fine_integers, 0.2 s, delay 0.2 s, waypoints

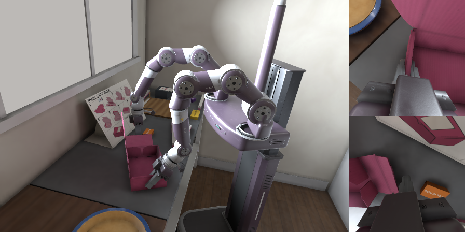R 477 -257 849, -1 18 -98, 3 -98 -18, 0. L 464 126 830, 64 4 -77, 3 -100 -2, 14. Base. Camera 570 876 1529, -23 -87 -44, -97 23 7
47674,-25693,84897,-29646,-513,33,0,46443,12608,83046,-29224,-313,-10635,1367,0,0,0

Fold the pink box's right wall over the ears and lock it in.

47152,-23519,85897,-29652,-631,35,1880,46639,12590,82844,-29047,-154,-10993,1088,-6,20,-3
